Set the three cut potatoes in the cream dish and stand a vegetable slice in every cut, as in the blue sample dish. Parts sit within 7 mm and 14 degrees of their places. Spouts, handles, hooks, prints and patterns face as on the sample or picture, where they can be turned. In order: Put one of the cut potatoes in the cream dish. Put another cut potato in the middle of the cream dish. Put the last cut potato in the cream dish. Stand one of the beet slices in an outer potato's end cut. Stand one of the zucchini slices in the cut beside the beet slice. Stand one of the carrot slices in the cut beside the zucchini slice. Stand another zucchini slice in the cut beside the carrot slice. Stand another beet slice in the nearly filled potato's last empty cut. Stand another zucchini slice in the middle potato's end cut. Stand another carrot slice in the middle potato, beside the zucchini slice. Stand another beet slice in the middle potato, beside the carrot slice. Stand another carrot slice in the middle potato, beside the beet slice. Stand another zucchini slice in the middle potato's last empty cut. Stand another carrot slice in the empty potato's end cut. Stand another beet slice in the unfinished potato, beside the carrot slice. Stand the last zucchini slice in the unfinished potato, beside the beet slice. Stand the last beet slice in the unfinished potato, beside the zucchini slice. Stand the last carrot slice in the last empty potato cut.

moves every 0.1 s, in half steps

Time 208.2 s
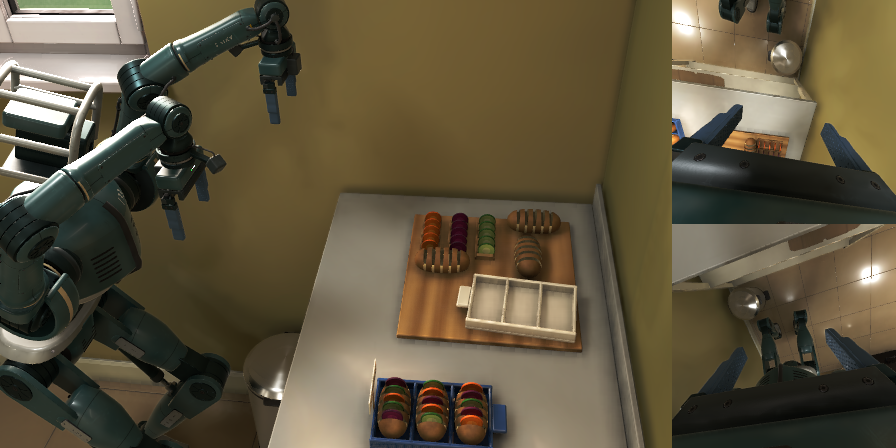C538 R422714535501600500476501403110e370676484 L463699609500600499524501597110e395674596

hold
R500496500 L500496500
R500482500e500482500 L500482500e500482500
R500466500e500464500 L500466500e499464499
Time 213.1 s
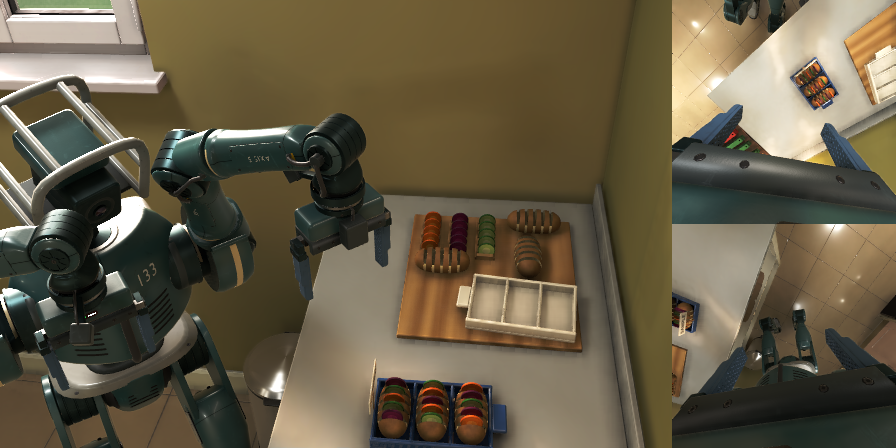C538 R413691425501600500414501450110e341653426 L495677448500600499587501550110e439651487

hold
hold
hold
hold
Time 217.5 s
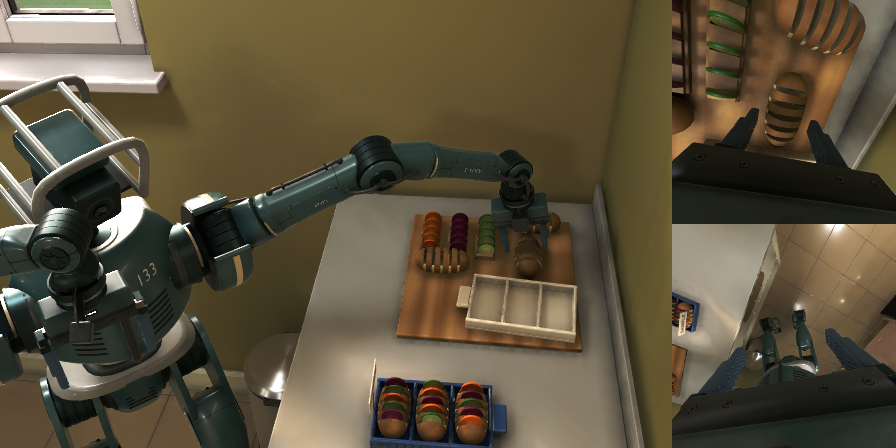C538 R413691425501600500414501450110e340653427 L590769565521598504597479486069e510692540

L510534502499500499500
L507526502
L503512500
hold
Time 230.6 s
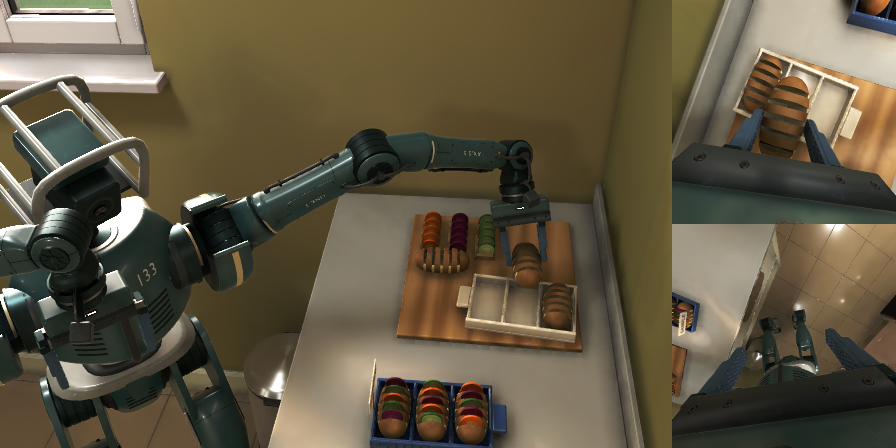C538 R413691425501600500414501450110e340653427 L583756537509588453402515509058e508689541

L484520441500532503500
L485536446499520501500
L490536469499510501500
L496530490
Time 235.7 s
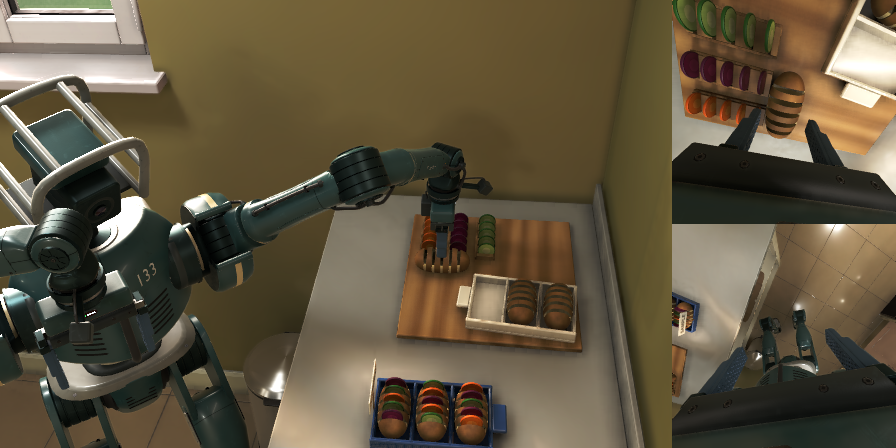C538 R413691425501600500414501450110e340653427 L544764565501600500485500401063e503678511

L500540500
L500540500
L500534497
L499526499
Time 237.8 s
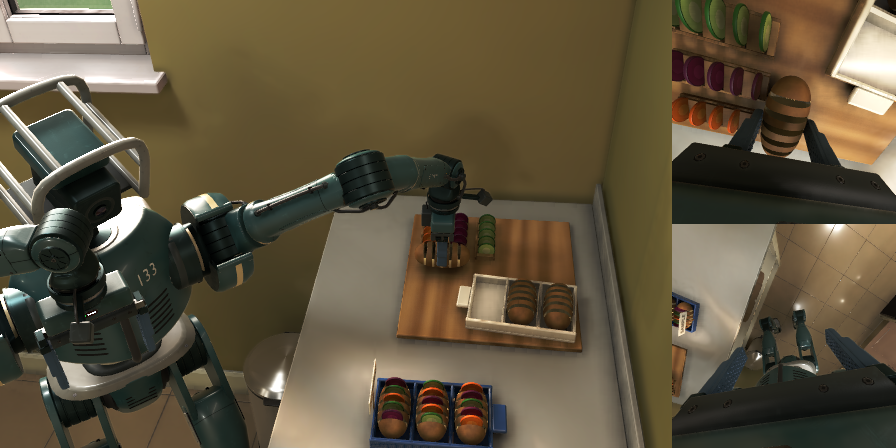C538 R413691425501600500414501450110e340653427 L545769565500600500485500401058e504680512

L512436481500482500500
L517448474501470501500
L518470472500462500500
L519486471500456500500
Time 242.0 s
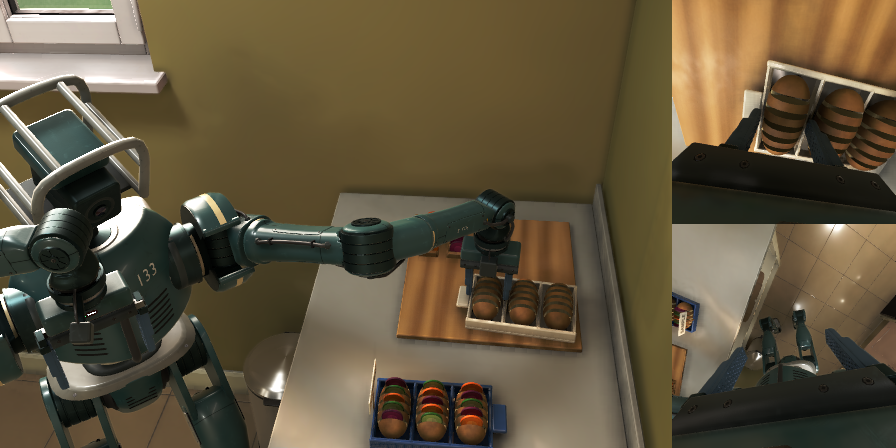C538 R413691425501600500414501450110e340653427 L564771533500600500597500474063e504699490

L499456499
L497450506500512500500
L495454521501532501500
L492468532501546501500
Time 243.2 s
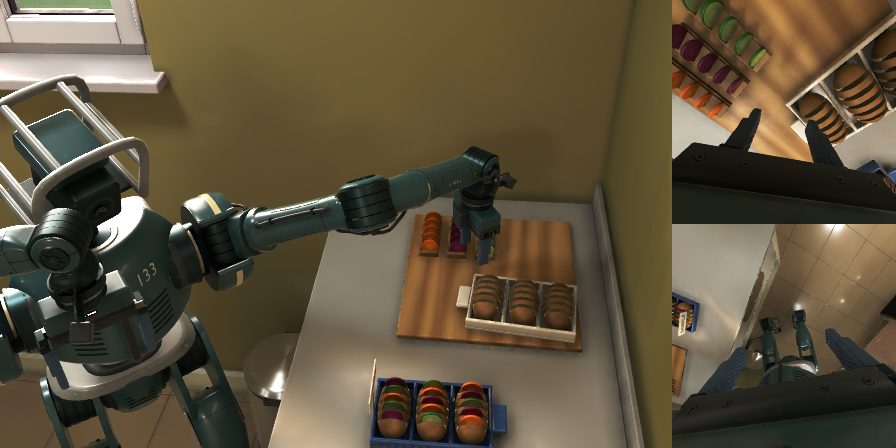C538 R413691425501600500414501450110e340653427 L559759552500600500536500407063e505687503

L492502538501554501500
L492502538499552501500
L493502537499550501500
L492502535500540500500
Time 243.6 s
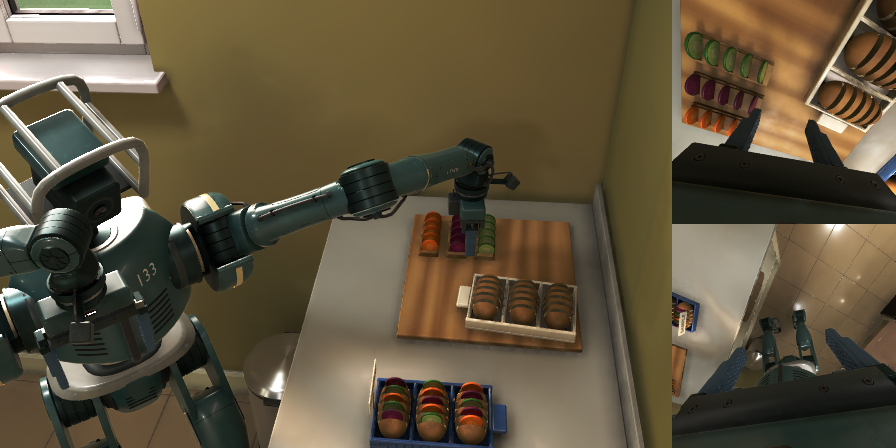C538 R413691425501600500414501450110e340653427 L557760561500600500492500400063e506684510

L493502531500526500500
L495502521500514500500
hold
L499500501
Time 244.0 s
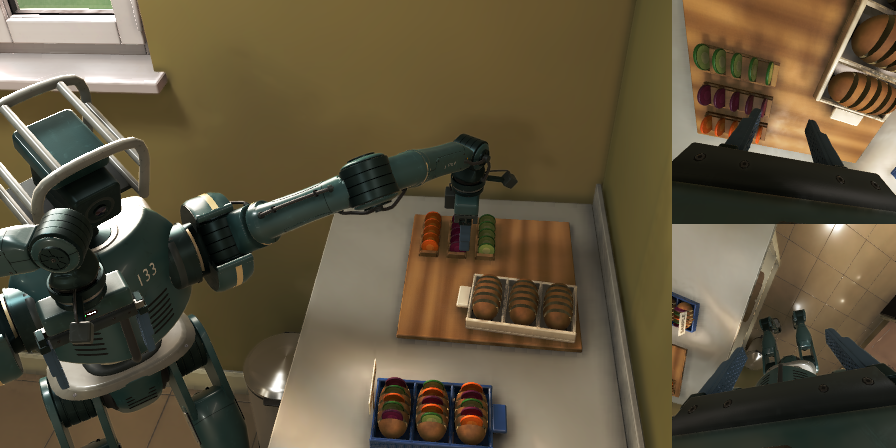C538 R413691425501600500414501450110e340653427 L556760565500600500483500401063e506683514

hold
hold
L498502510500500500460
L495506521500500500460
L493510525500500500460
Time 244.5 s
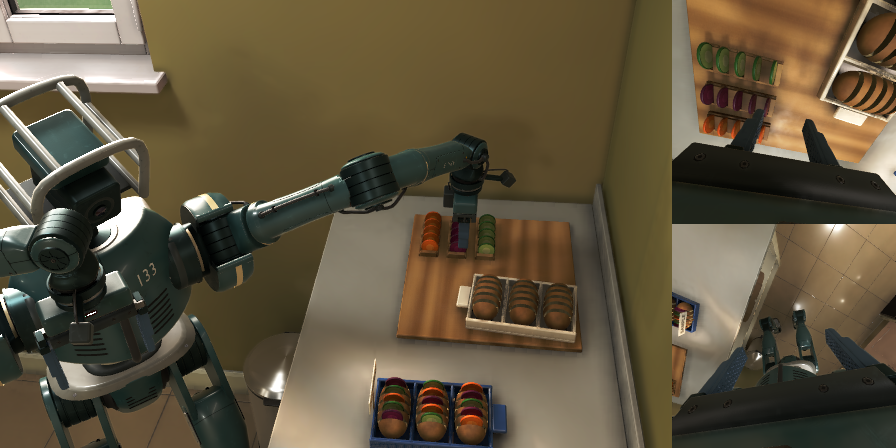C538 R413691425501600500414501450110e340653427 L556761568500600500483500401051e507684515

L493514525500500500461
L493518525
L495520524
L495524518500502500500
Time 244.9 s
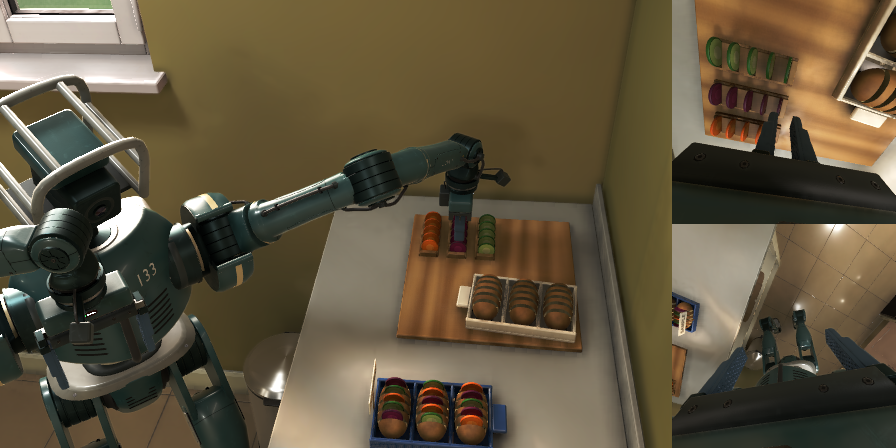C538 R413691425501600500414501450110e340653427 L555764572500600500483500401019e508685519

L495528513
L497530508
L500530503
L500526500
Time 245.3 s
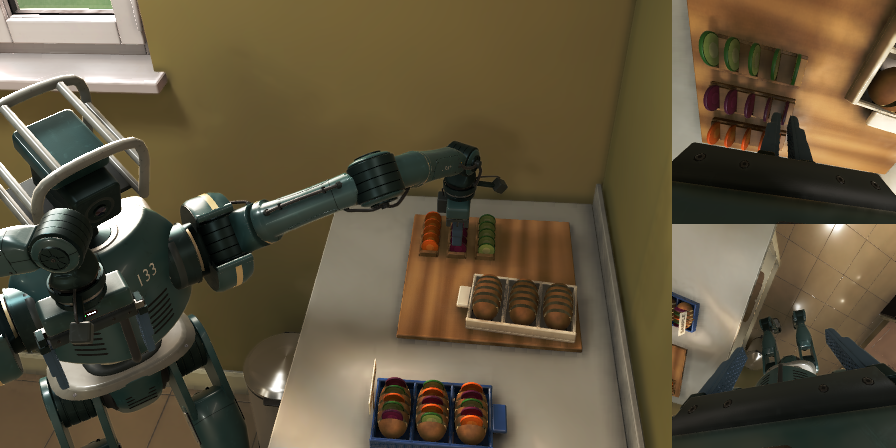C538 R413691425501600500414501450110e340653427 L554770575500600500482500402012e509688522

L500520500
L500512500
hold
L500500500
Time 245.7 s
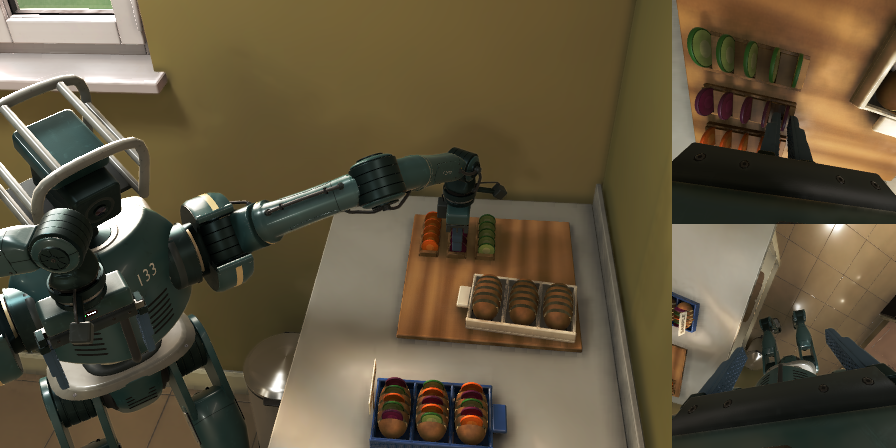C538 R413691425501600500414501450110e340653427 L554774575500600500482500402012e510689522

hold
L500500500500500500497
hold
hold
L501500499500500500497
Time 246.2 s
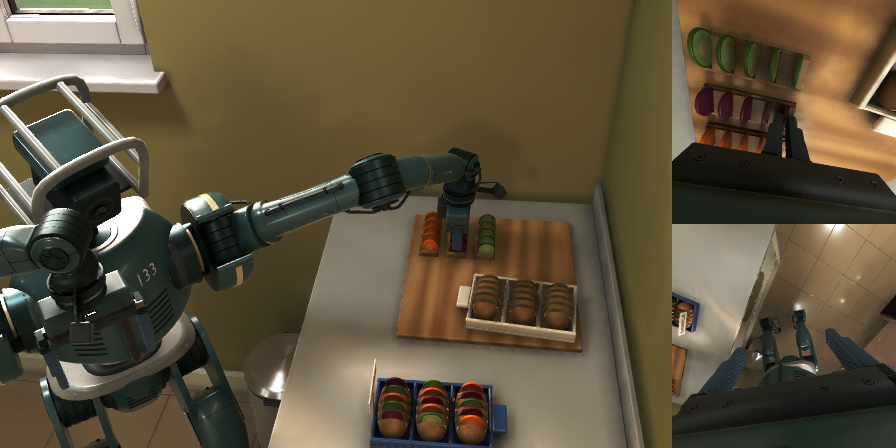C538 R413691425501600500414501450110e340653427 L554774575500600500482500402007e510689522

hold
L500500500
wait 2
L500500500500500500505
hold
L500498500
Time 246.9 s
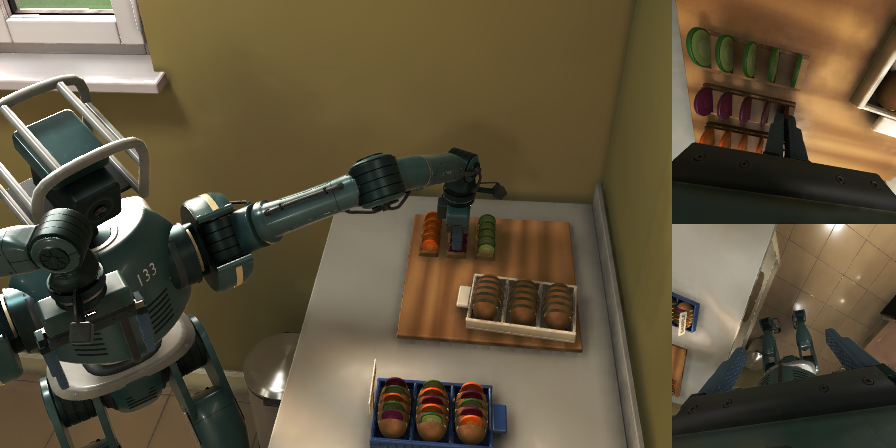C538 R413691425501600500414501450110e340653427 L554774575500600500482500402004e510689522

L500490500
L500480500
L501468499
L504454493
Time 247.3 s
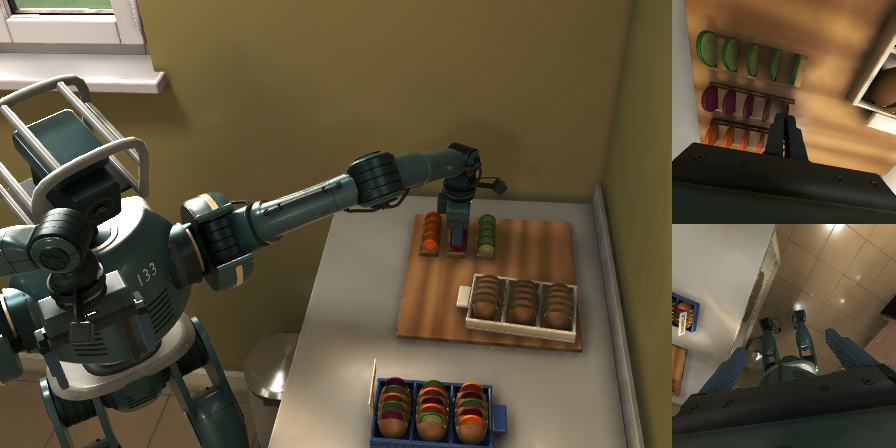C538 R413691425501600500414501450110e340653427 L554770575500600500482500402004e509687521

L516442477500500497500
L530438456500502494500
L540452438499504493500
L551472425499502493500
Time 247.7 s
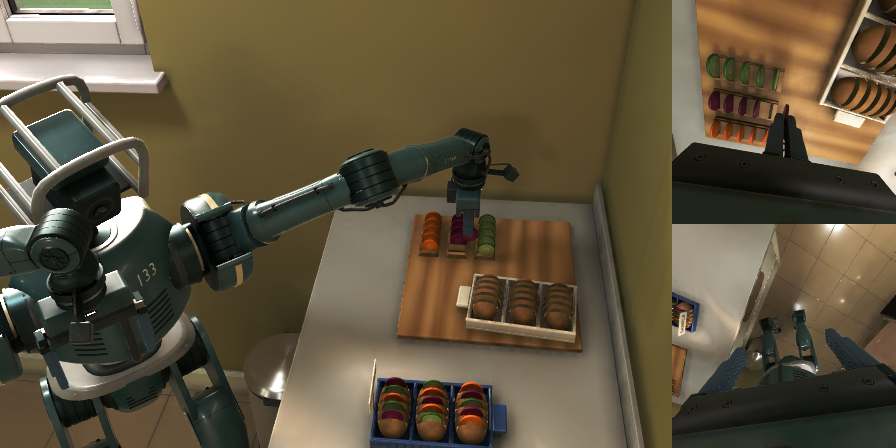C538 R413691425501600500414501450110e340653427 L559758568503600500481500402004e506683515

L557488420497502491500
L557494420499504490500
L557496420499504490500
L555496418496504490500
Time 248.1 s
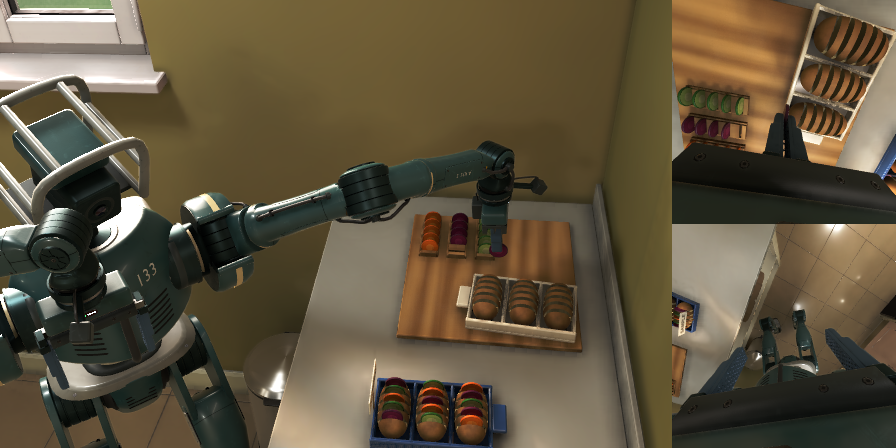C538 R413691425501600500414501450110e340653427 L572755548510599499479501402004e505685508

L555496418496504490500
L557496420497502491500
L555494418497502491500
L554496420499504490500
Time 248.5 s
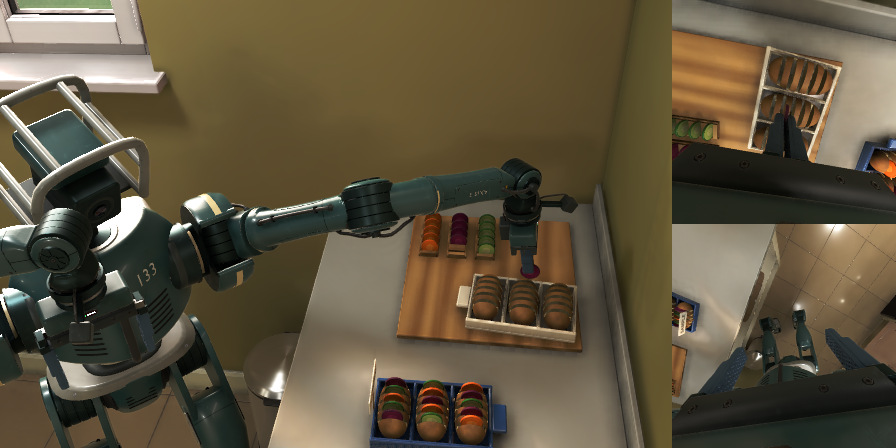C538 R413691425501600500414501450110e340653427 L584754529517599496477500403004e506689503

L552500424497504491500
L546508435496502493500
L530518459
L513524482
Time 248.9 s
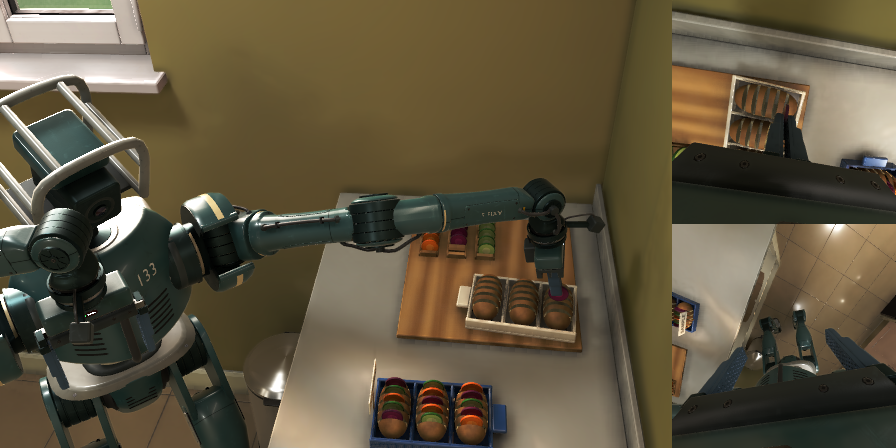C538 R414691425501600500414501450110e340653427 L593756515521598494475500403004e509696503

L504516496
L501504499
hold
hold
L501508501
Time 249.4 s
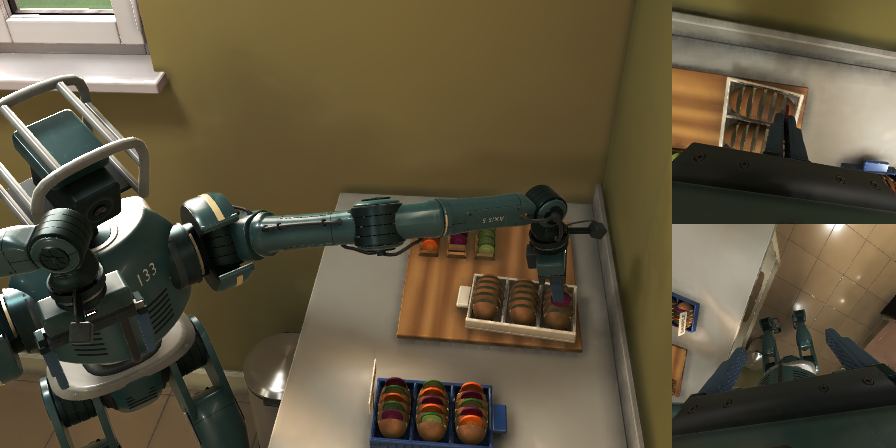C538 R413691425501600500414501450110e340653427 L594758515521598494475500403004e509697503

L501518504
L500526503501502499500
L499528501
L500524500
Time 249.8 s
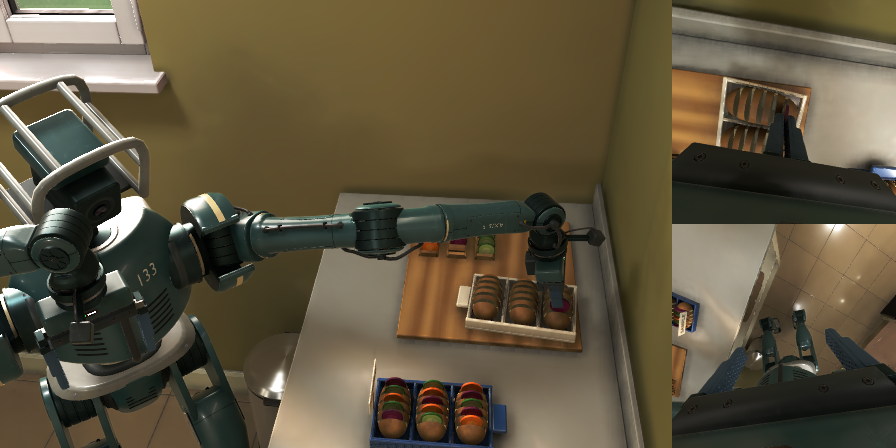C538 R413691425501600500414501450110e340653427 L594762515522597494474500403004e509699502

L500520500
L500512500
hold
hold
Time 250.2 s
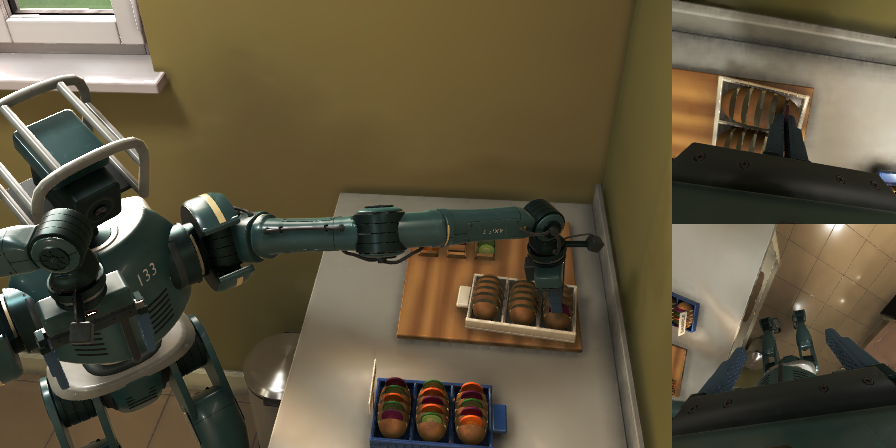C538 R413691425501600500414501450110e340653427 L594766515522597495474500403004e510701502

L500500500500500500510
L500500500500500500508
hold
hold
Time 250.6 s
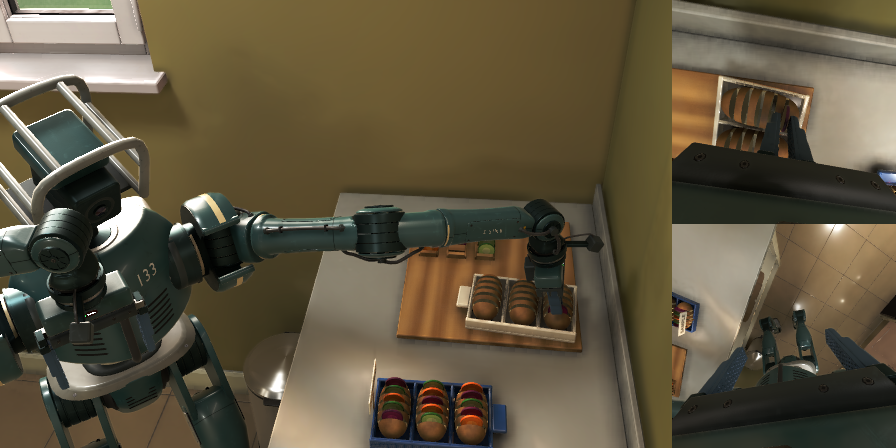C538 R413691425501600500414501450110e340653427 L594766515522597495474500403012e510701502

hold
hold
L500498500
L500488500
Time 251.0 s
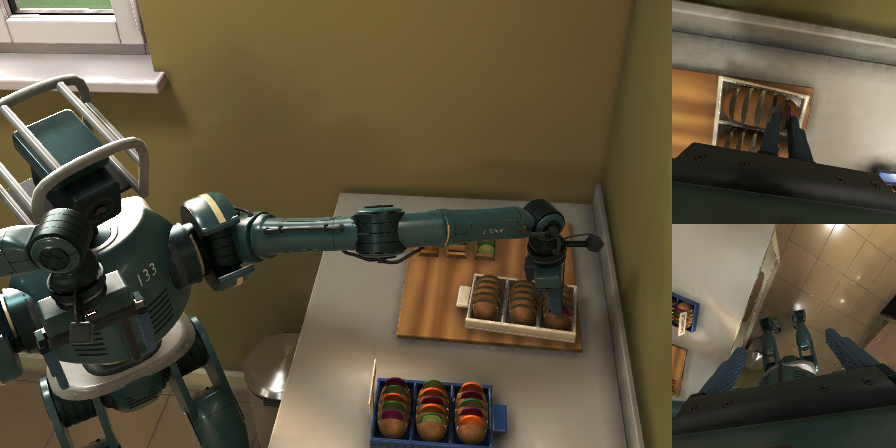C538 R413691425501600500414501450110e340653427 L594766515522597495474500403012e510701502

L498476504
L489468521500498503500
L480468543501498504500
L471482568501498507500
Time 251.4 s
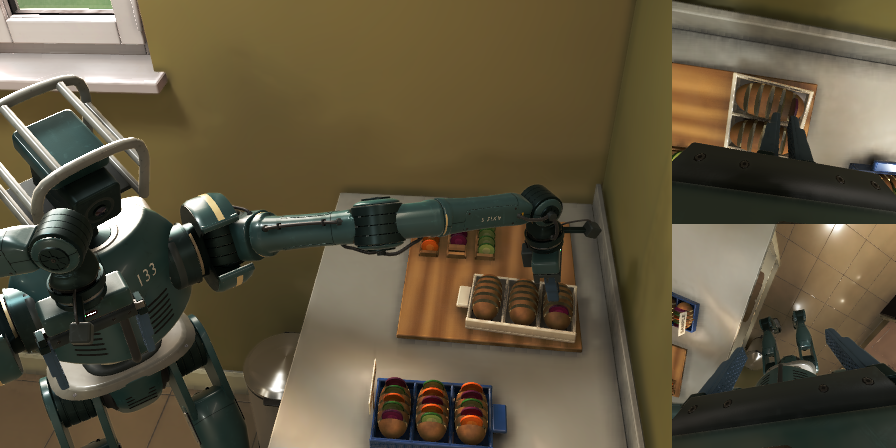C538 R413691425501600500414501450110e340653427 L593760518521598495475500403012e509696503

L460498586502496511500e500476530
L457506595502496511500
L458508593502496511500
L458508593502494511500
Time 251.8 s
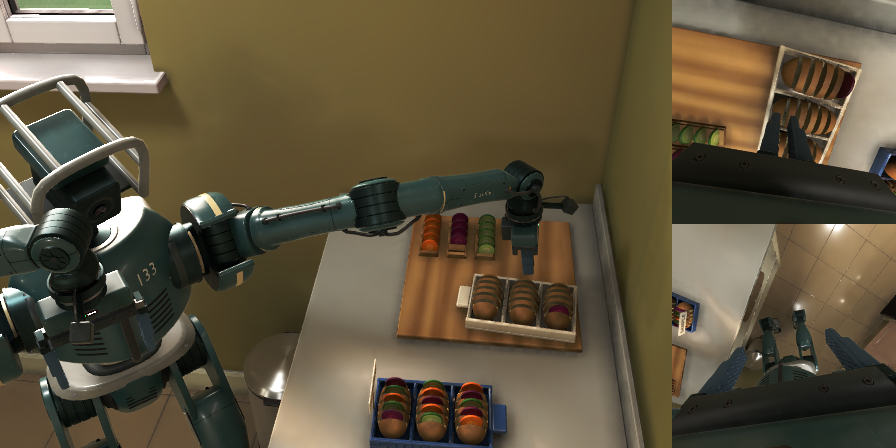C538 R413691425501600500414501450110e340653427 L583760540513599497478500403012e509692510

L458508593502494511500
L458508593502496511500
L458512593502496511500
L460522586502496511500
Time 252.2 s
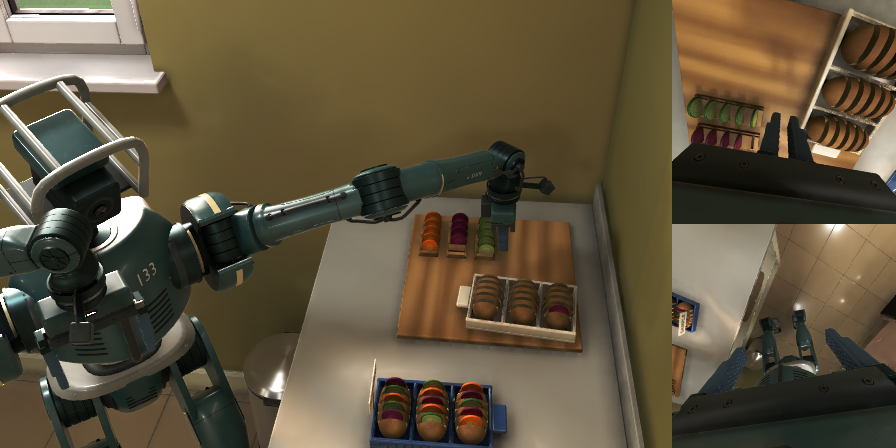C538 R413691425501600500414501450110e340653427 L574762561504600499481499402012e511693520

L466532575503498509500
L478540547501498504500
L491542519
L498536504
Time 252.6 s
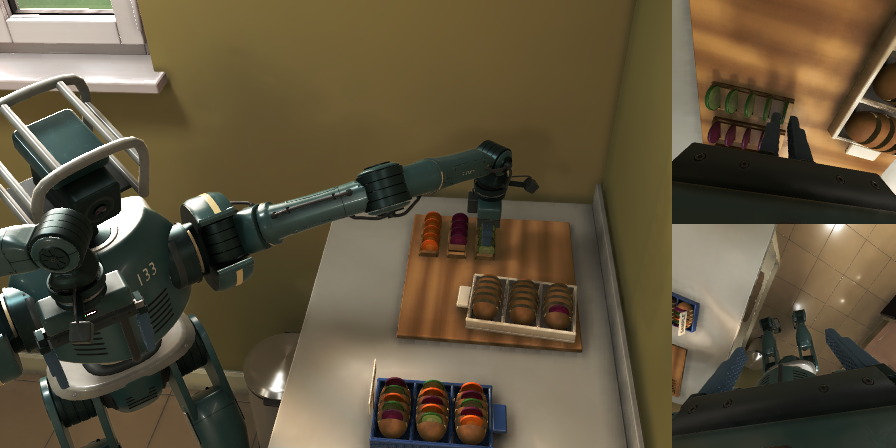C538 R413691425501600500414501450110e340653427 L569770572500600499483499401012e513697526

L501526501
L500514500
hold
hold
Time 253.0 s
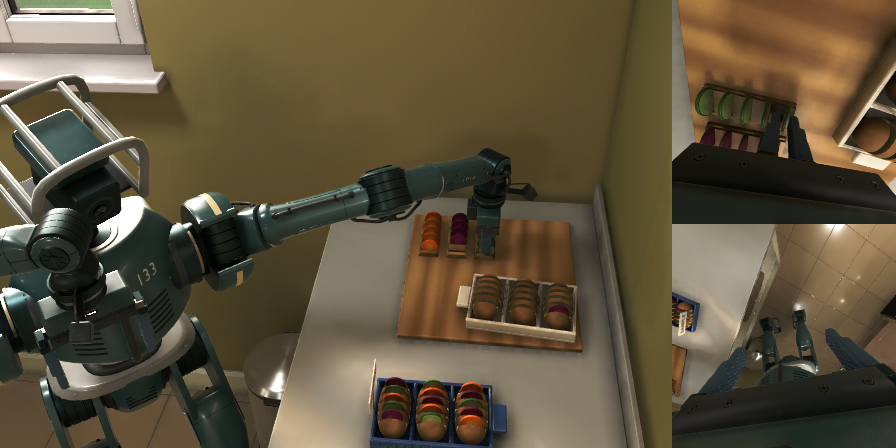C538 R413691425501600500414501450110e340653427 L569774572500600500483500401012e513699527

hold
L500500500500500500497
hold
L500500500501500501497
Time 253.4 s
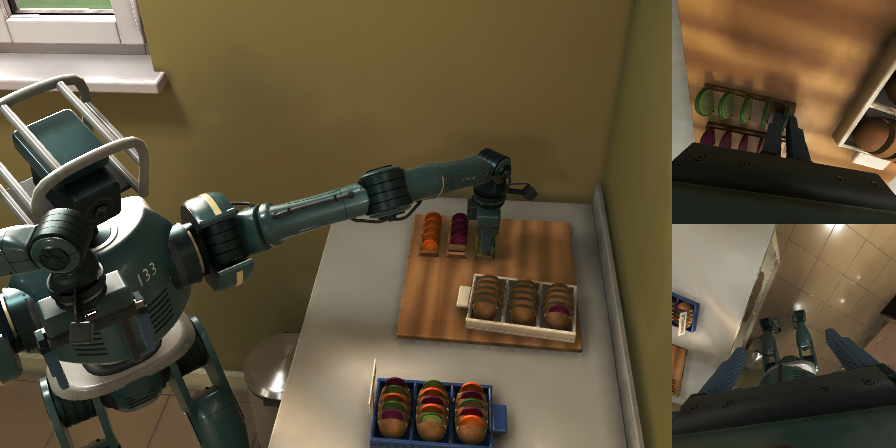C538 R413691425501600500414501450110e340653427 L569774572500600500483500401008e513698527

hold
L500500500500500500497
L500500500
hold
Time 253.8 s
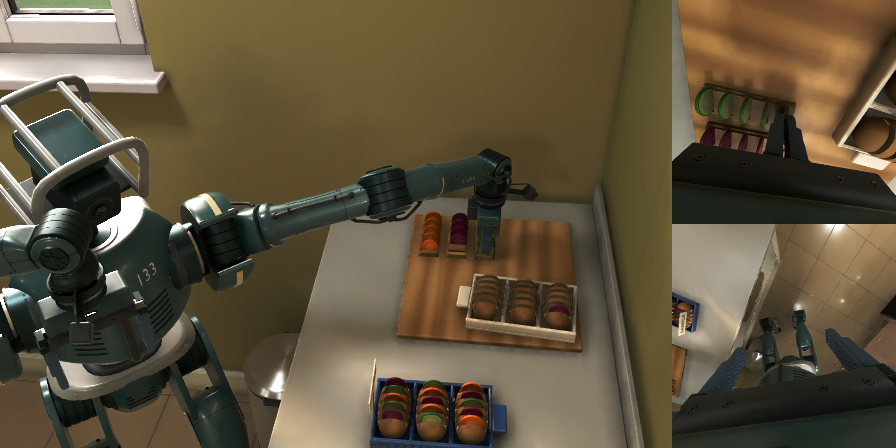C538 R413691425501600500414501450110e340653427 L569774572500600500483500401004e513699527

hold
hold
L500500500500500500505
L500498500
L500492500
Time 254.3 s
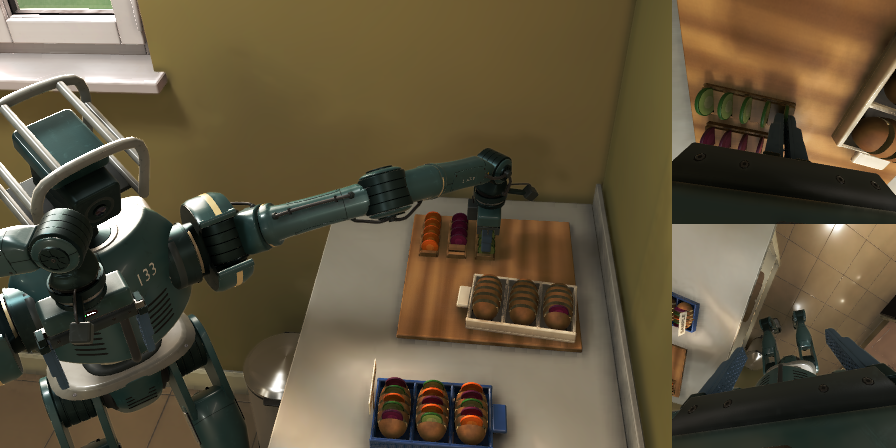C538 R413691425501600500414501450110e340653427 L569774572500600500483500401004e513699527

L500482500
L501468499
L503456494
L512444478499502496500
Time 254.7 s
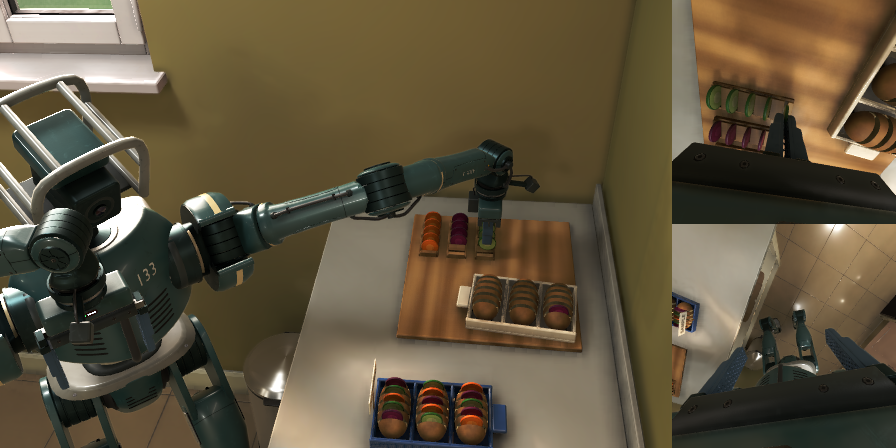C538 R413691425501600500414501450110e340653427 L570767572500600500483500401004e512696526

L523436457499504493500
L531450436499504490500
L538468424498504489500
L543484417498504489500
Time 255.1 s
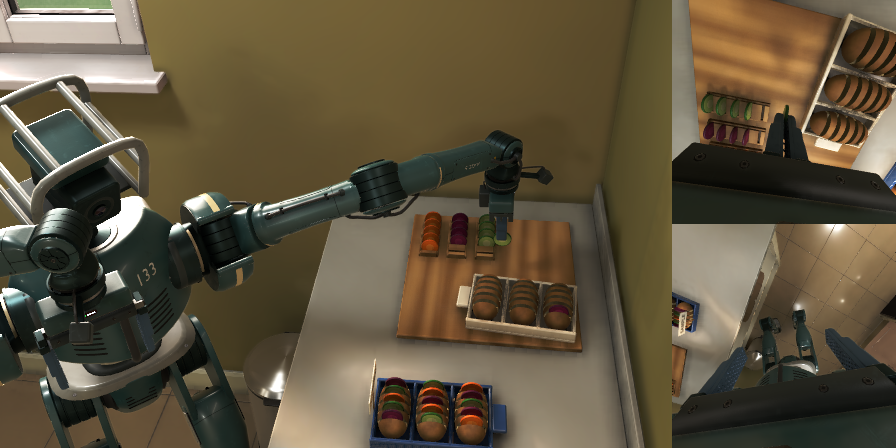C538 R413691425501600500414501450110e340653427 L576756559507600499480500402004e510690518

L546492414498504489500
L546494414498504489500
L546494414496504487500
L543494414496504487500
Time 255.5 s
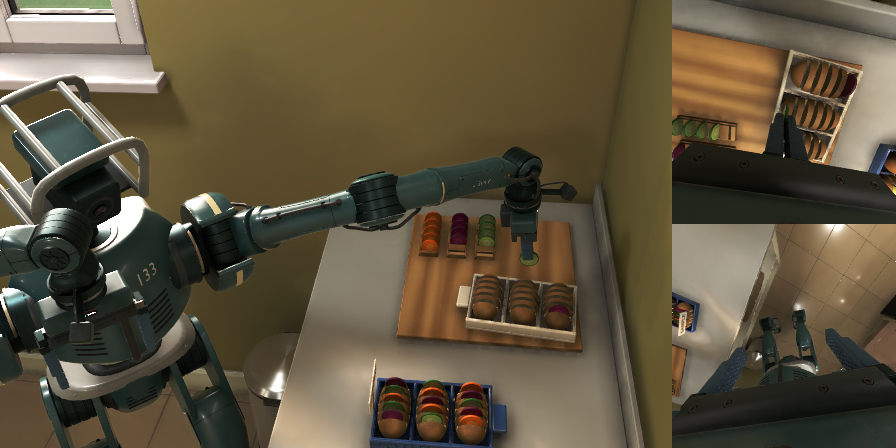C538 R413691425501600500414501450110e340653427 L584755542515599497477500403004e509691510

L543496417498504489500
L541500421498504489500
L536508431497504491500
L524516456
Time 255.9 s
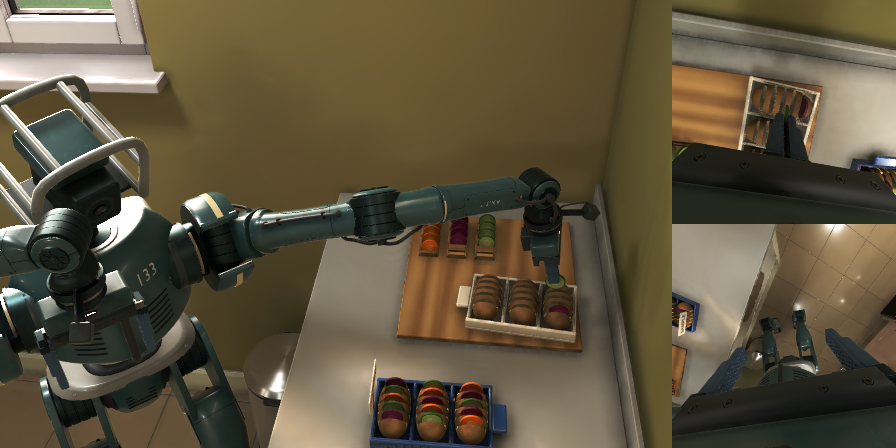C538 R413691425501600500414501450110e340653427 L593754524523597494475500403004e509695505

L511524482
L503516494
hold
hold
hold
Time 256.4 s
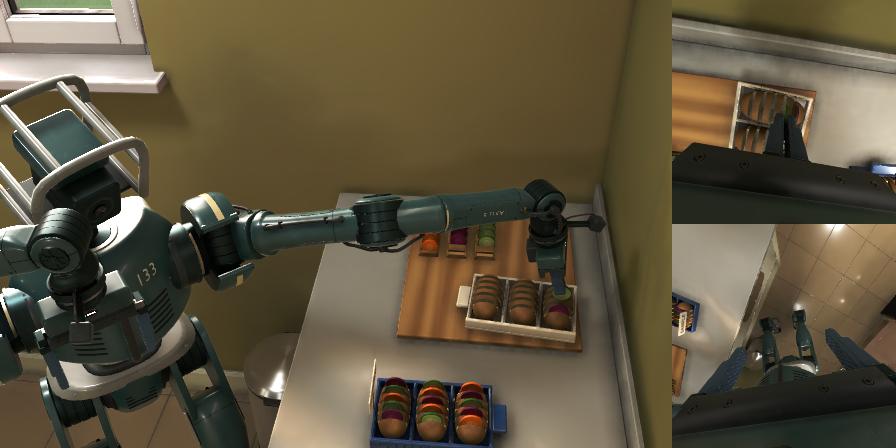C538 R413691425501600500414501450110e340653427 L596758519524597494474500403004e510698505

hold
L499508501
L500518503
L501526501
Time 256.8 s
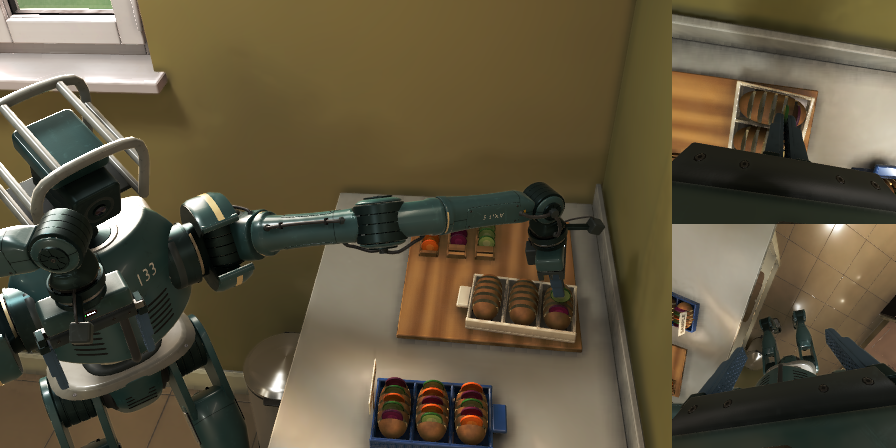C538 R413691425501600500414501450110e340653427 L595760519523597494474500403004e510698505

L500528500
L500526500
L500520500
hold
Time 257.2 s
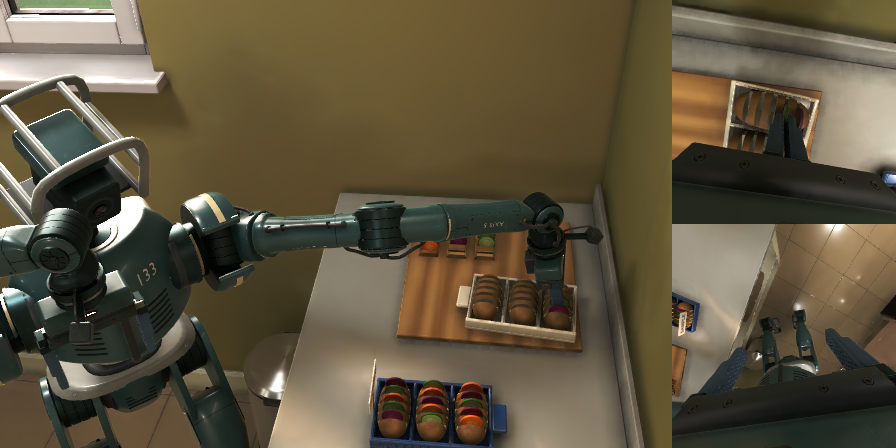C538 R413691425501600500414501450110e340653427 L596765519524597494474500403004e511701504

hold
L500500500
hold
L500500500500500500510
L500500500500500500508
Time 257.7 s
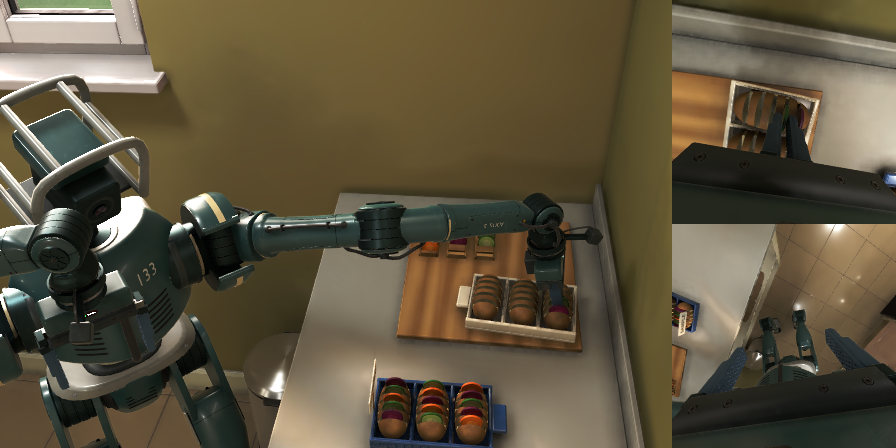C538 R413691425501600500414501450110e340653427 L596765519524597494474500403013e511701504

hold
hold
hold
hold
